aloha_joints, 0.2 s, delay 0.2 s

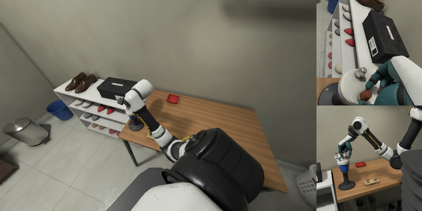R joints 19 14 125 9 -105 14, 460 -287 210, 1 1 -100, 99 -13 1, 13, tips 15 28 124, 15 67 125, 6 44 69, -10 40 63, -21 39 56. Torso joints 384. Base. Head -47 45. Camera 55 -63 687, 47 -51 -72, -73 -68 1
[0.325, 0.246, 2.184, 0.162, -1.834, 0.236, 0.13, 0.015, 0.028, 0.124, 0.015, 0.067, 0.125, 0.006, 0.044, 0.069, -0.010, 0.040, 0.063, -0.021, 0.039, 0.056, 0.384, 0.000, 0.000, 0.000, -0.819, 0.787]

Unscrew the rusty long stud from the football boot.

[0.427, -0.087, 1.981, -0.600, -1.875, 0.559, 0.10, 0.015, 0.032, 0.124, 0.015, 0.063, 0.125, 0.006, 0.043, 0.074, -0.010, 0.041, 0.066, -0.021, 0.039, 0.060, 0.384, 0.000, 0.000, 0.000, -0.817, 0.787]
